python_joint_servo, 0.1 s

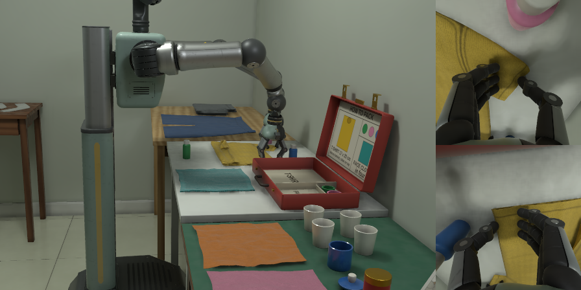R joints 99 13 -122 80 -62 15 -18, 574 -88 798, -3 1 -100, -100 6 3, 32, tips 0 -26 145, 23 24 146, 0 24 147, -23 24 146. L joints 96 11 -126 59 -63 24 -42, 652 155 799, -3 0 -100, 100 -4 -3, 32, tips 0 26 145, 23 -24 146, 0 -24 147, -23 -24 147. Torso joints 683. Base. Camera -22 -1912 1312, 19 95 -24, 98 -19 3
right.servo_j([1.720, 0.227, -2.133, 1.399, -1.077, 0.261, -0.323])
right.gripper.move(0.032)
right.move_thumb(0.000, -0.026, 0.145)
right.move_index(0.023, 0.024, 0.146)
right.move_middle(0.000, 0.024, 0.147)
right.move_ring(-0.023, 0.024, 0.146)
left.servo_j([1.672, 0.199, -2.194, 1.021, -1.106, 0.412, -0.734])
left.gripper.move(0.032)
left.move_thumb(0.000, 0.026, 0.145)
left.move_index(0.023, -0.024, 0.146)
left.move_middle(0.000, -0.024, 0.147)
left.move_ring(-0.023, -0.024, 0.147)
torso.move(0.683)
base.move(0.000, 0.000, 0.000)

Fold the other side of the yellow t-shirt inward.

right.servo_j([1.717, 0.231, -2.133, 1.406, -1.075, 0.258, -0.321])
right.gripper.move(0.025)
right.move_thumb(0.000, -0.022, 0.145)
right.move_index(0.023, 0.020, 0.146)
right.move_middle(0.000, 0.019, 0.147)
right.move_ring(-0.023, 0.020, 0.146)
left.servo_j([1.669, 0.203, -2.192, 1.030, -1.107, 0.410, -0.731])
left.gripper.move(0.023)
left.move_thumb(0.000, 0.021, 0.145)
left.move_index(0.023, -0.020, 0.146)
left.move_middle(0.000, -0.019, 0.147)
left.move_ring(-0.023, -0.019, 0.147)
